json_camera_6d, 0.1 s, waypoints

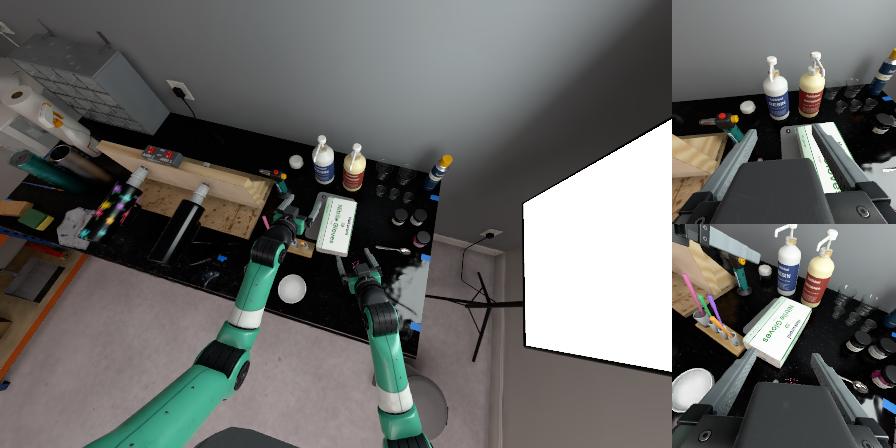R 52 98 695, -18 -43 88, 97 -22 9, 80. L -98 -71 707, 23 -56 80, 96 26 -10, 80. Camera 880, 0 -36 -93
{"right": {"position": [0.052, 0.098, 0.695], "rotation": [-0.152, -0.876, -0.458, 0.972, -0.217, 0.091], "gripper": 0.080}, "left": {"position": [-0.098, -0.071, 0.707], "rotation": [0.150, -0.789, -0.596, 0.961, 0.259, -0.101], "gripper": 0.080}}

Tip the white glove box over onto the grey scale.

{"done": true}
